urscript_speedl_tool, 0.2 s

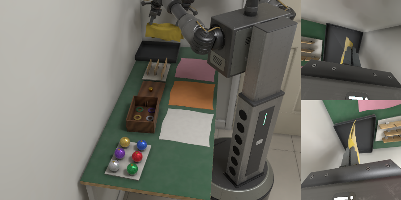R 148 881 1967, -27 94 23, -22 17 -96, 2. L -26 880 2008, -26 94 23, 22 -17 96, 3. Base. Camera 1120, -2 61 79, 100 4 0

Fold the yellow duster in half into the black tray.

speedl(in_tool([0.002, -0.003, 0.000, 0.00, 0.00, 0.00]), a=5) # right
rq_move(255) # right
speedl(in_tool([-0.005, 0.007, 0.001, 0.00, 0.00, 0.00]), a=5) # left
rq_move(242) # left
set_base([0.068, 0.001, 0.09])
